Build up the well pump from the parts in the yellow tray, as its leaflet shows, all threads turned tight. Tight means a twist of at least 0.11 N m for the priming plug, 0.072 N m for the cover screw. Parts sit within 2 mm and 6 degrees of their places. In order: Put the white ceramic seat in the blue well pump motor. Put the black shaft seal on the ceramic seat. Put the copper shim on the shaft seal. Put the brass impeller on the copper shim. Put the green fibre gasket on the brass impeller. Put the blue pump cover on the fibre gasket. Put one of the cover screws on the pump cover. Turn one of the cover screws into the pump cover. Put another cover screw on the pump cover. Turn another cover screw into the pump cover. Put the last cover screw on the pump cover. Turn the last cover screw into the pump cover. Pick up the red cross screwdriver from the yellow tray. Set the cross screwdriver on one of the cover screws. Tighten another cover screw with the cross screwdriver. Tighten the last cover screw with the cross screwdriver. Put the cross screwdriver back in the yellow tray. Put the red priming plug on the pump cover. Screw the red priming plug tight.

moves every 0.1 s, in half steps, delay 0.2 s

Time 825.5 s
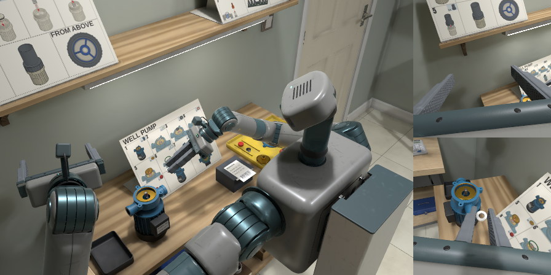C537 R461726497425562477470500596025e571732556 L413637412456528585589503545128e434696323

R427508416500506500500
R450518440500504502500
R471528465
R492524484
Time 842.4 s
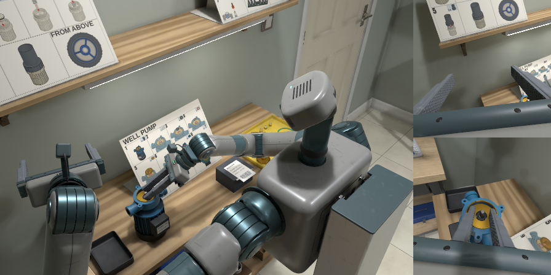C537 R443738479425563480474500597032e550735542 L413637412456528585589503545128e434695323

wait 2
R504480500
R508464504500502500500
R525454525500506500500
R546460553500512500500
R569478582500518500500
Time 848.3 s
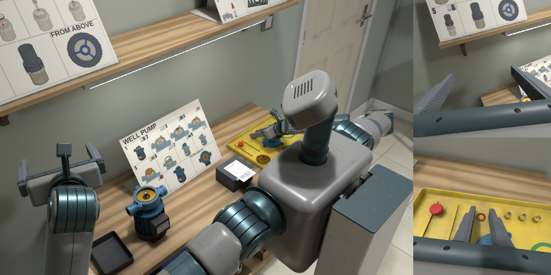C537 R554781619447562558574500568030e666715549 L414637413456528585589503545128e434696323

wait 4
R502502500
hold
hold
R502502498500500500490
hold
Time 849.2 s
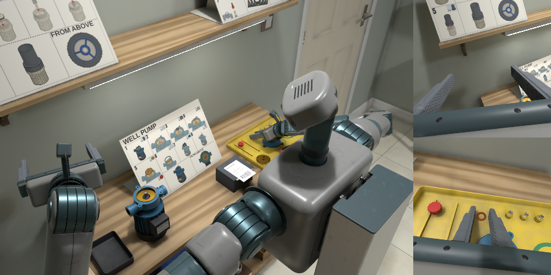C537 R554782619447561558574500568030e665716549 L414637412456528585589503545128e434696323

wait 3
R502502500500500500497
hold
hold
R502486500
R500468498
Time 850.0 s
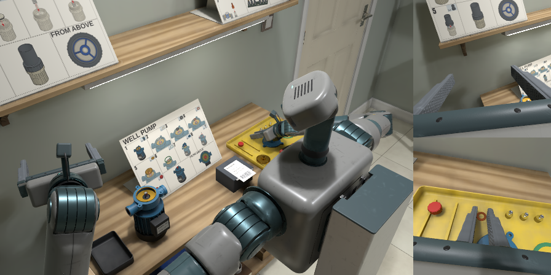C537 R554782619446561558574500568022e666716549 L414637412456528585589503545128e434696323

R496444492500498500500
R485432480500496500500
R465432453500490500500
R440438428500484500500e490488512
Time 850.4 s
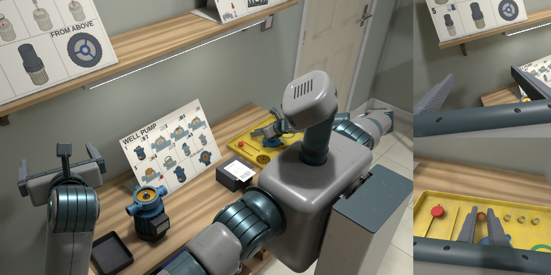C537 R554777619446561558573500568022e666714550 L414637413456528585589503545128e434696323

R421450406500478500500e480504513
R413456397500476500500e472518513
R413460393500476500500e464528513
R413460391498476500500e458532515
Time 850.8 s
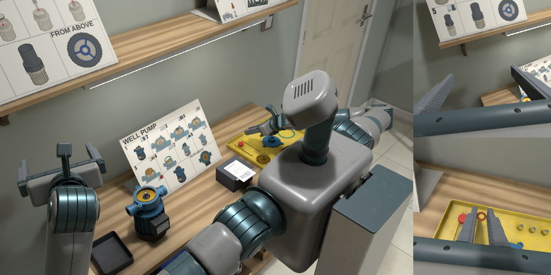C537 R544767606441561553567500574022e665711552 L414637413456528585589503545128e434696323

R413460391498474500500e452538515
R413460393500474500500e445540518
R413462391500474502500e437542518
R413460391500476502500e427542518
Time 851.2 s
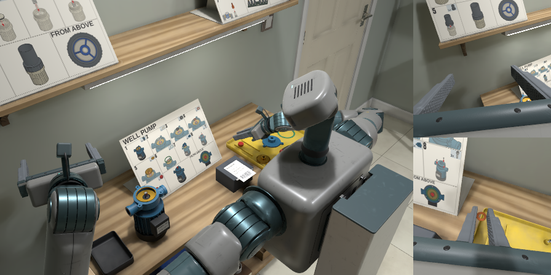C537 R529760588435562544556500583022e659716554 L414637413456528585589503545128e434696323

R413460391500476500500e419544521
R413460391500476500500e409542521
R415462391500474500500
R415460393498474500500
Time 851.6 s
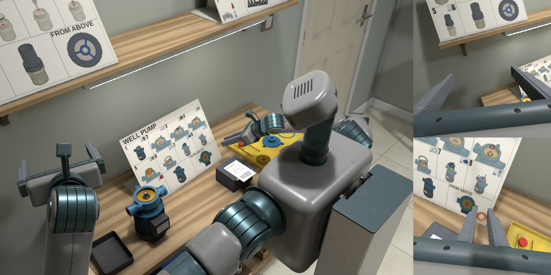C537 R514754569429562534543500590022e647724557 L414637413456528585589503545128e434696323

R415460393498476500500
R415460391500476500500
R415460391500476502500e374526508
R415460391500474502500e372516506
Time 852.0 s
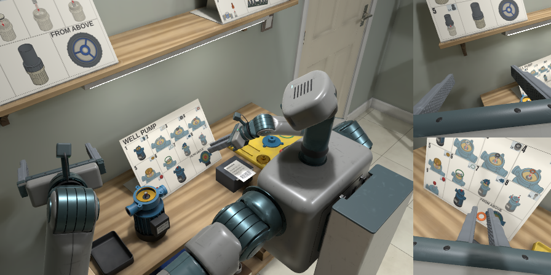C537 R499747551425562524530500595022e629730560 L413637413456528585589503545128e434696323

R417460391498474500500e370510504
R417460391498474500500e366506498
R417460391500476500500e366502492
R417460393500476500500e366496486
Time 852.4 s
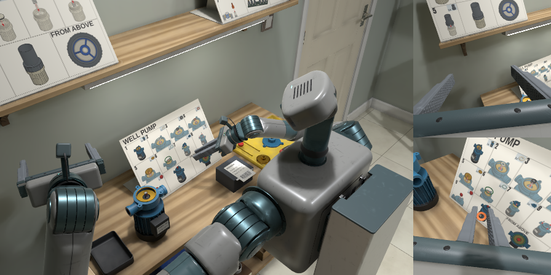C537 R484741532422562512516500599022e607734561 L413637412456528585589503545128e434696323

R417460391500476500500e367490482
R419460391500476502500e369486476
R419462393500476502500
R419462391500474502500
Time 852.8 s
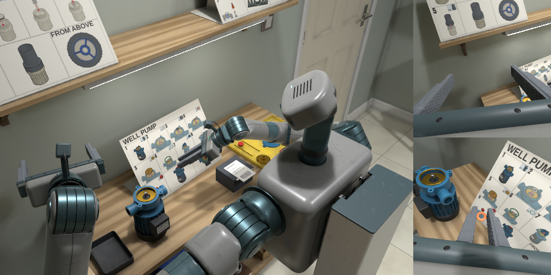C537 R469734514421562501502500600022e584734558 L413637412456528585589503545128e434696323

R417470391498474500500
R417476391498476500500
R421488394500478500500
R431500402500480502500
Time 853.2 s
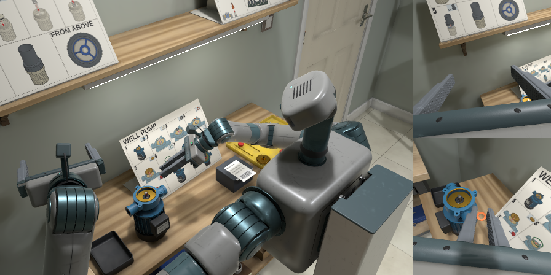C537 R455729495422562490487500599022e563731553 L413637412456528585589503545128e434695323

R450514430500484502500
R473526459
R489522482
hold
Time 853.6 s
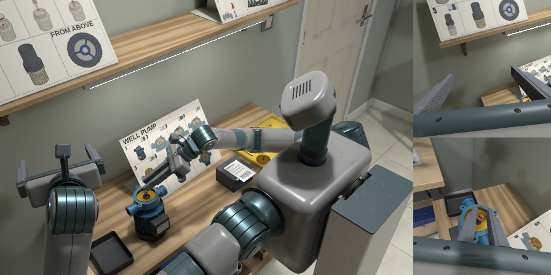C537 R443730480424562481476500597022e548730544 L413637412456528585589503545128e434695323

hold
R502500500
hold
hold
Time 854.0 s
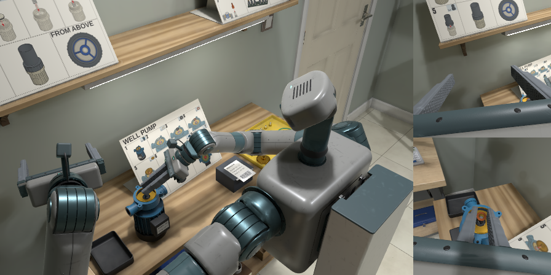C537 R442732478424561480475500597022e548732542 L413637412456528585589503545128e434695323

hold
hold
R506496502
hold
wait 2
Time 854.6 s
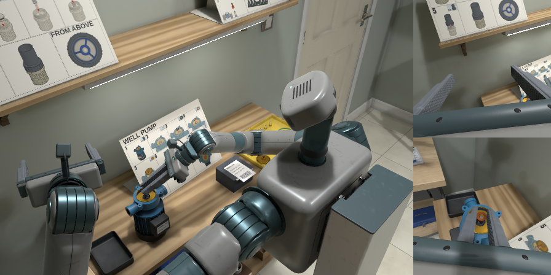C537 R443732478424561480475500597022e548732543 L413637412456528585589503545128e434695323

hold
R502500500
R502504498
R502510498
R502512498
R502512500
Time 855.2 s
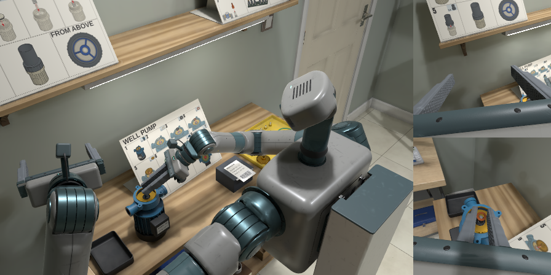C537 R443733478424561480475500597022e548732543 L413637412456528585589503545128e434695323

R504512500
R504512500
R504512500
R502512500
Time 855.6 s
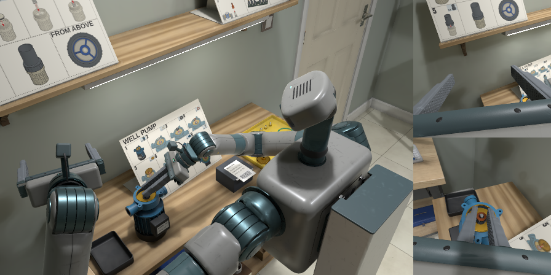C537 R443735478424561480475500597022e549734542 L413637412456528585589503545128e434695323

R502512500
R502510500500500500508
hold
hold
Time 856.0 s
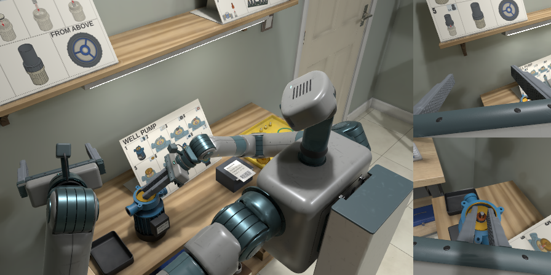C537 R443738478424561480475500597022e550735542 L413637412456528585589503545128e434695323

hold
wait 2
R504480500
R508464502
R525448517494506494500e491464520
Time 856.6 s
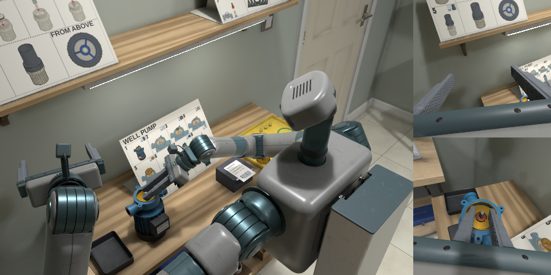C537 R443738479424561480475500597030e551736542 L413637412456528585589503545128e434695323

R547444535488512486500
R574446558481520479500
R594456573477524475503
R607466583475530473500
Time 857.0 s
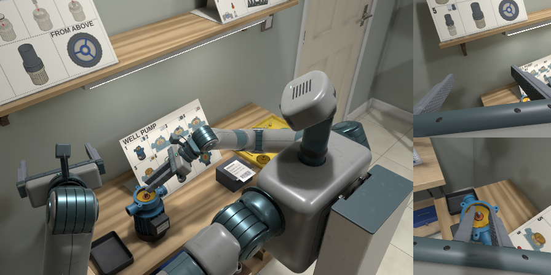C537 R447730482426564481480506598030e550731544 L413637412456528585589503545128e434695323

R611474587475532471500
R613484589475536469500
R613498589475538467500
R613514589475540467500
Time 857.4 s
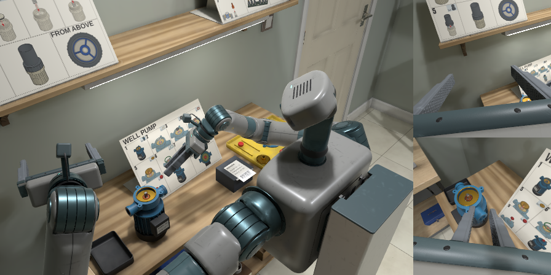C537 R464725496433573483499521598033e557727553 L414637413456528585589503545128e434695323

R613528589475542469500e593494539
R613542587475544469500e612482547
R611550585475546469500e617482542
R609554583477548471500
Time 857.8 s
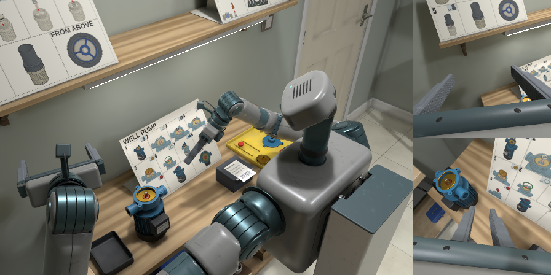C537 R482727511444582486526533591033e571725560 L413637412456528585589503545128e434696323

R607556581479550471500
R607556581481550471500e613488518
R607558583481552471500e617472518
R607556583483552473500e614472512
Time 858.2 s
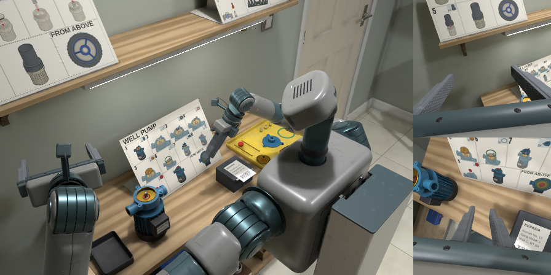C537 R500737526455589489556537574033e591723566 L413637412456528585589503545128e434696323

R607556583485552472500
R607556583487552472500
R607554583491552474500
R607556583493552474500
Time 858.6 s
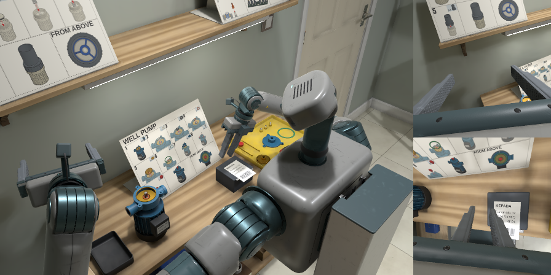C537 R518747540468594491581532549033e611720568 L414637412456528585589503545128e434696323

R609554581495552474500
R609554583495550474500
R607554581497548476500
R607554583499546476500
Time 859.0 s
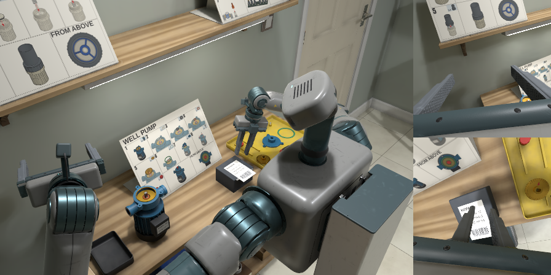C537 R535756554480598495596520520033e627718567 L413637412456528585589503545128e434696323

R605554581501544476500
R596554573503542478500
R580554560503538482500
R555552540504526488500
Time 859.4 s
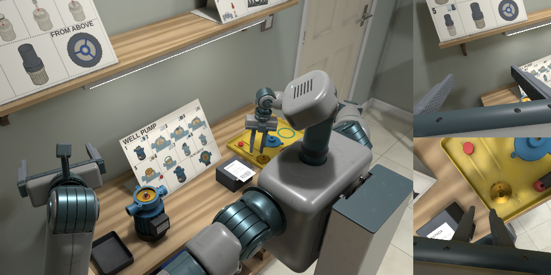C537 R553766569493600498600507493033e639714564 L414637413456528585589503545128e434696323

R533548523
R514532510
hold
hold
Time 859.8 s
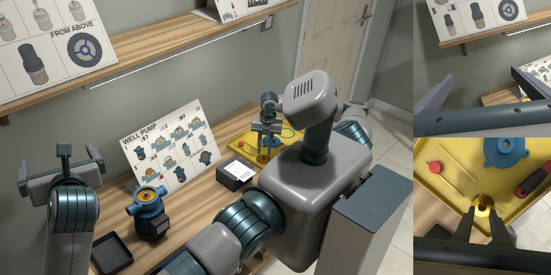C537 R562775576500600499598500479033e645714562 L414637413456528585589503545128e434696323

hold
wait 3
R498498498
hold
hold
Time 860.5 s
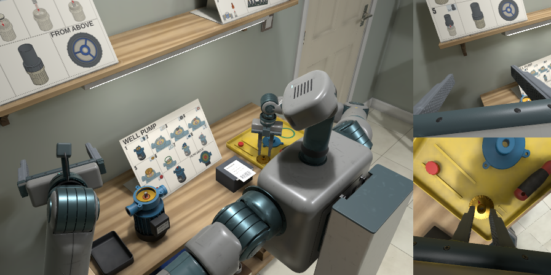C537 R562776576500600500598500479033e645715562 L414637413456528585589503545128e434696323

R502500498
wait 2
R502512500
R502524500
R502534500
